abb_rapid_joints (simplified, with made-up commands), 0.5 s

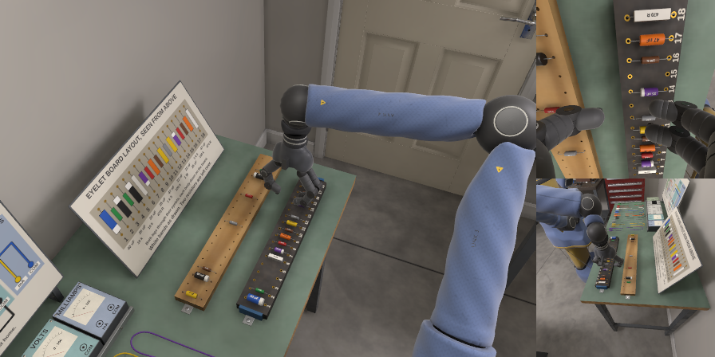R joints 0 132 -7 104 -67 50 -65, 546 -650 914, -2 20 -98, -100 9 3, 48, tips 0 -36 159, 15 35 161, -15 34 160. Torso joints 354. Base. Camera 232 147 1945, 28 -60 -75, -91 -42 0
MoveAbsJ [0.1,132.0,-7.4,103.6,-67.3,50.1,-64.7], v10, fine, tool0;
g_MoveTo 47.9;
Set_thumb [0.0,-35.9,158.9];
Set_index [15.2,35.2,160.5];
Set_middle [-15.2,33.9,159.5];
Set_torso [354.0];
Set_base [0.0,0.0,0.0];

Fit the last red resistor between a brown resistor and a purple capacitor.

MoveAbsJ [-14.7,134.8,2.3,94.5,-62.9,52.4,-61.1], v300, fine, tool0;
Set_thumb [0.0,-36.7,158.9];
Set_index [15.2,34.9,160.3];
Set_middle [-15.2,33.2,159.4];
